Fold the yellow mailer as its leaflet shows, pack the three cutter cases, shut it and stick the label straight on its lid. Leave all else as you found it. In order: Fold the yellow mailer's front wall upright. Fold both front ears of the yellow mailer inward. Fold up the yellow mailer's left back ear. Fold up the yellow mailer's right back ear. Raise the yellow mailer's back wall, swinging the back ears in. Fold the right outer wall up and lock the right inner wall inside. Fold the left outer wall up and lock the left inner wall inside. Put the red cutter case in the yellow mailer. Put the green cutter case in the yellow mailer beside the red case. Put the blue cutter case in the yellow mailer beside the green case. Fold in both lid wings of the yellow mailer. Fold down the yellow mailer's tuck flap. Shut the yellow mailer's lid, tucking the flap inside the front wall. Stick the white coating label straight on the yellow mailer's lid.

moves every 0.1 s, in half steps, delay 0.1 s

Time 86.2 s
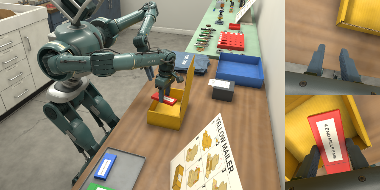C534 R531661483500600500445500416048e469595442 L517662535530595489466499406028e515587611

R547510603499470499500
R544510597500472497500
R527506560501484499500
hold
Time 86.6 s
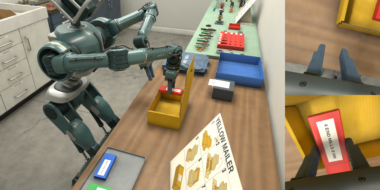C534 R541663506500600499465499406048e480600463 L517662535530595489466499406028e515587611

hold
R500500497500500500500
hold
hold
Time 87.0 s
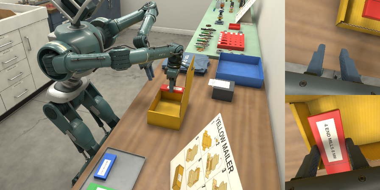C534 R543664508500600500467500405048e481601466 L517662535530595489466499406028e515587611

hold
hold
R499498499
hold
hold
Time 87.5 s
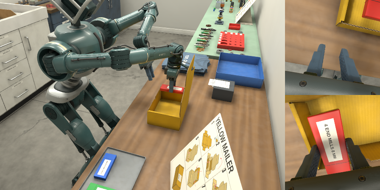C534 R542664508500600500467500405048e481601466 L517662535530595489466499406028e515587611

hold
R508536500
R514572499e509536517
R511586499
R504574501
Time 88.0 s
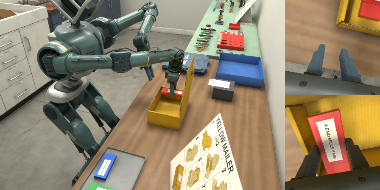C534 R544672508499600500467500405048e482605468 L517662535530595489466499406028e515587611

R500560500
R500544500
R500534500
R500526500
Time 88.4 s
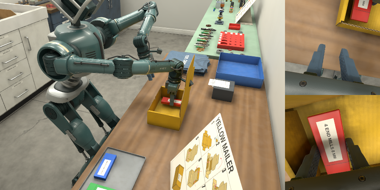C534 R545685508500600500467500405048e483613469 L517662535530595489466499406028e515587611

R500514500
hold
hold
R500506500500500500510
R500506500500500500508
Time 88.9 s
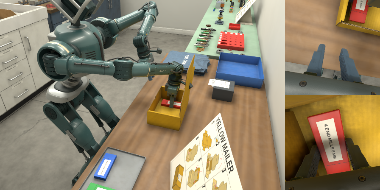C534 R545688508500600500467500405048e483615470 L517662535530595488466499406028e515587611

hold
hold
R496472502
R490426502e495450482
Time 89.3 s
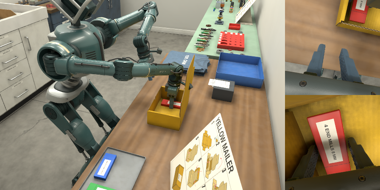C534 R545689508500600500467500405056e483616470 L517662535530595489466499406028e515587611

R487392499500500500506e492428479
R486382495e486426479
R479404470
R470442429
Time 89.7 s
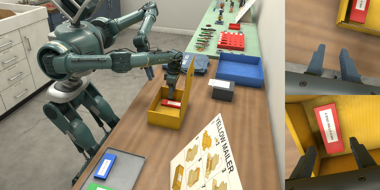C534 R542669508500600500468500405062e481602466 L517662535530595488466499406028e515587611

R463472398
R458486389
R455488392e445484409
R454490393e442486418
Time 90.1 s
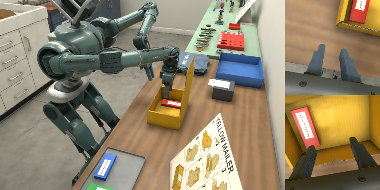C534 R534660489500600500468500405062e472597447 L517662535530595488466499406028e515587611

R453494392e437494421
R450496392e432496427
R447498395e427500431
R444498398e425504437
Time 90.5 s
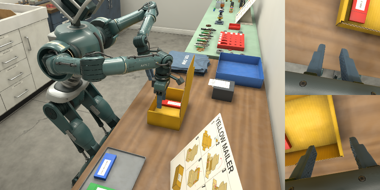C534 R524658465500600500468500405062e458594429 L517663535530595488466499406028e515587611

R442500398e422508443
R442502398500498500500e420512448
R440504399e419512456
R439506401e420512463
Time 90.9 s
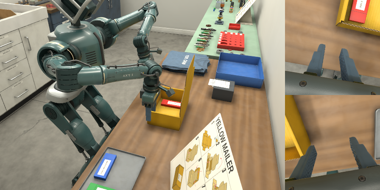C534 R511658442500600500468500405062e440596416 L517662535530595488466499406028e515587611

R439506401e425516469
R437506400e421518474
R437510400e424520479
R438512402
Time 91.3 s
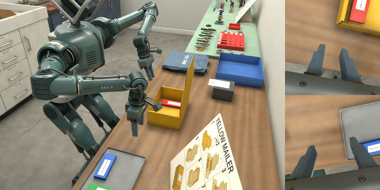C534 R497659420500600500469500405062e423600409 L517662535530595488466499406028e515587611

R439516401
R439520401
R443528402
R445536406500498500500
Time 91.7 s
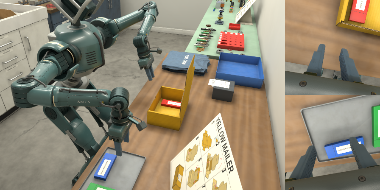C534 R483663399500600500468500405062e408605406 L517662535530595488466499406028e515587611

R448548409
R452564416e483510501
R465556438e496508499
R484526470
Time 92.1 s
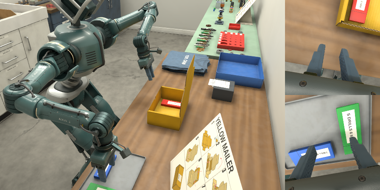C534 R471674379500600501469501405062e402609406 L517662535530595488466499406028e515587611

hold
hold
hold
hold
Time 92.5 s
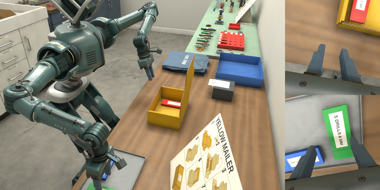C534 R469677375500600500469500405062e402610406 L517662535530595489466499406028e515587611

hold
R500500503
R500500503500498500500
hold
hold
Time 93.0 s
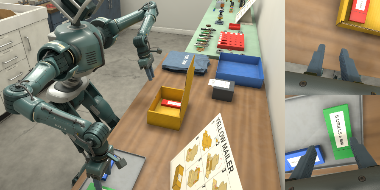C534 R469677376500600500470500405062e401610406 L517662535530595488466499406028e515587611

R495522487
R490542475500502500500
R493548480
R498540493500500500483
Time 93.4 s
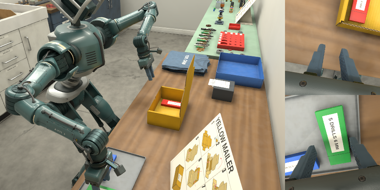C534 R468683372500600500469500405062e402611406 L517662535530595489466499406028e515587611

R501524499
R500510497
hold
hold
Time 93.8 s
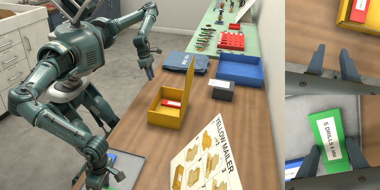C534 R468687372500600500470500405048e404612406 L517662535530595488466499406028e515587611

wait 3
R505464507
R509428519
R522416544499502499500
R534426572e499478501
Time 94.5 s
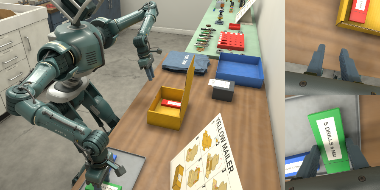C534 R469680374500600500470500405048e402611406 L517662535530595489466499406028e515587611

R545444590500502500500
R550458597501502501500
R553468600501502501500
R554474601
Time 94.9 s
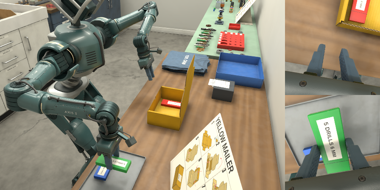C534 R478667392500600500468500405048e404607406 L517662535530595489466499406028e515587611

R556480602e554476506
R556484602e561472510
R557486601
R557488601
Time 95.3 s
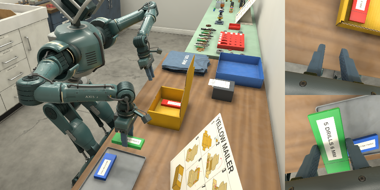C534 R492662417500600499467499405048e419601408 L517662535530595489466499406028e515587611

R557492601
R558494602500502500500e581478530
R557494601e581478536
R558496599e581484542
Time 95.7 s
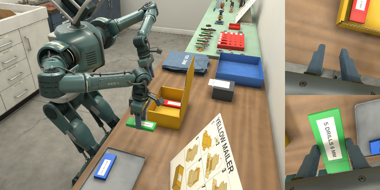C534 R503660436500600500467499406048e432598412 L517662535530595489466499406028e515587611

R560500601e583490549
R560502601e582492556
R560502601e579498562
R560506601e578504569
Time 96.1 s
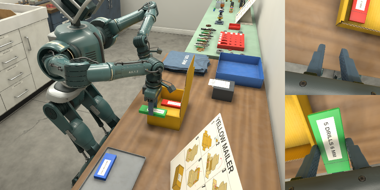C534 R517660458500600499467499406048e451595423 L517662535530595489466499406028e515586611

R558508599500498500500e573506575
R557510601e569508582
R558512602e563512588
R555510594e554516587
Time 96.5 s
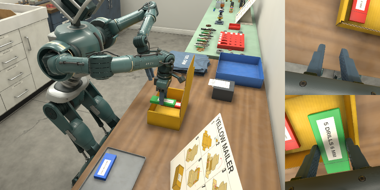C534 R529662480499600499467499406048e468596440 L517662535530595489466499406028e515587611

R534506558e531512555
R511502518e509506517
Re499496499
hold
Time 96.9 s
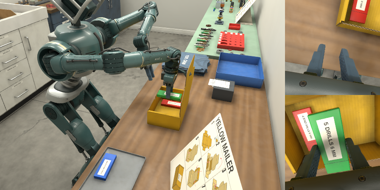C534 R537663494499600500467499406048e476599452 L517662535530595488466499406028e515587611

hold
hold
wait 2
R500498497
hold
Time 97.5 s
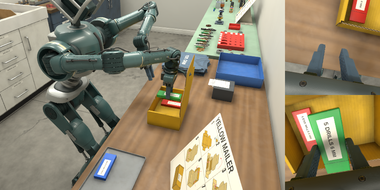C534 R537663493500600500467500405048e475598452 L517662535530595488466499406028e515587611

R501500499
hold
hold
R506536497
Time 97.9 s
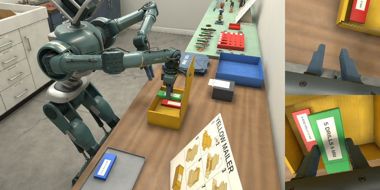C534 R537663493500600500467500405048e475598452 L517662535530595488466499406028e515587611

R513574495
R510586495
R504574498
R500560500
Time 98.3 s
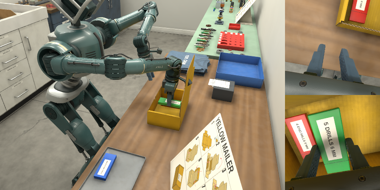C534 R539676492499600500467499405048e477606453 L517662535530595489466499406028e515587611

R500546500
R500534500e503512506
R500526500
R500512500
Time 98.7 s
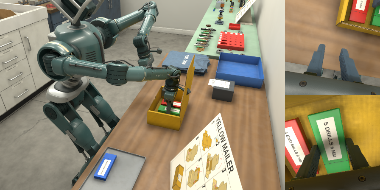C534 R539687492499600500467499405048e478612454 L517662535530595489466499406028e515587611

hold
hold
R500510500500500500508
hold
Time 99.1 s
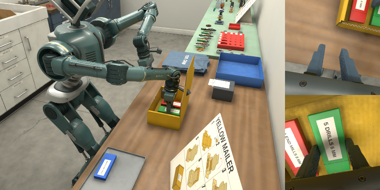C534 R539688492500600500467500405048e478612454 L517662535530595488466499406028e515587611

hold
hold
R496472502
R492424503
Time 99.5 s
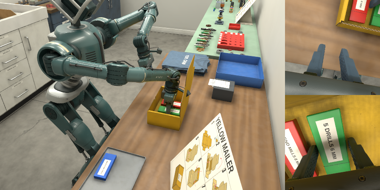C534 R539688492500600500467499405056e478612454 L517662535530595488466499406028e515587611

R486390501
R481384497500500500503e481432480
R469408475500512500500e471442463
R446446440501532501500e453456433
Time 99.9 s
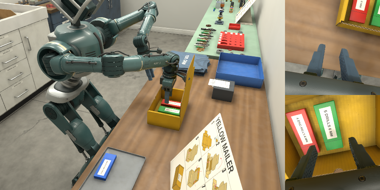C534 R536666492501600500466500406059e475601450 L517662535530595488466499406028e515587611

R431478415501546501500e435470414
R426492406501550501500e427478414
R428496404499548501500e423488419
R428500404499544501500e417494424
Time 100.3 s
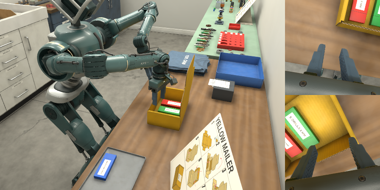C534 R521660474501600500437501422059e462593433 L517662535530595488466499406028e515587611

R428504404500542503500e413500432
R429504406501542501500e411508438
R431506404500540500500e407510445
R431508404499540501500e407514453
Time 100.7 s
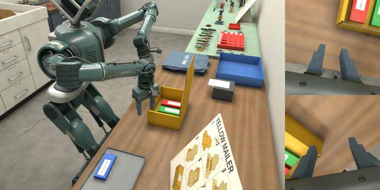C534 R505661453500600500416501446059e443593418 L517662535530595488466499406028e515587611

R432508405499540501500e406518460
R432510405500538500500e405524468
R432512405500538500500e408526476
R432514405500536503500
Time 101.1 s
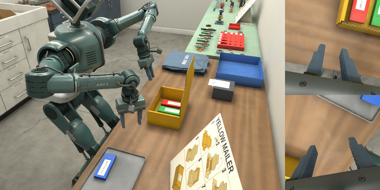C534 R490663432501600500404501473059e421597409 L517662535530595488466499406028e515586611

R433520407499538501500
R433528407500538500500
R435542411500544500500
R440556418499552501500
